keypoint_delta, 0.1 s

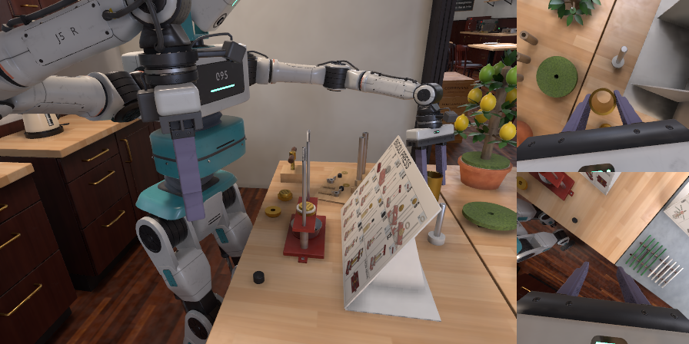R -110 220 414, 0 100 0, 29 0 -96, 68. L 491 449 864, 8 97 -24, -95 0 -30, 53. Base. Camera 571, -2 41 91, 100 6 0

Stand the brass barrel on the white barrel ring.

R499500500501500500501500500 L499437500513499503489499495 B500500500
